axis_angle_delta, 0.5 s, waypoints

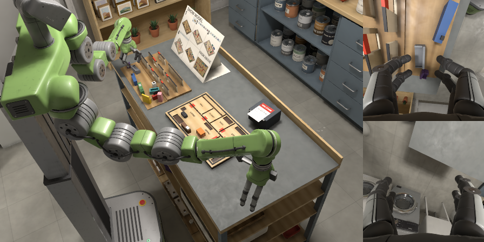R 624 -464 299, 0 0 -100, 76 64 0, 126, tips 18 -74 147, 18 74 147, -18 74 147, -18 -74 147. L 279 699 85, 0 0 -100, -93 -38 0, 52, tips 18 34 147, 18 -34 147, -18 -33 147, -18 34 147. Base. Camera 327 -1055 1353, 8 68 -73, 97 -21 -10

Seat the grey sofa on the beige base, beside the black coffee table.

right position: 0.0 0.0 0.0; rotation: 0.99 -0.07 -0.08 0.1
left position: 0.0 0.0 -1.0; gripper: 3.8; thumb: 0.0 -0.9 0.0; index: 0.0 0.8 0.0; middle: 0.0 0.8 0.0; ring: 0.0 -0.8 0.0
base: 0.0 0.0 0.0
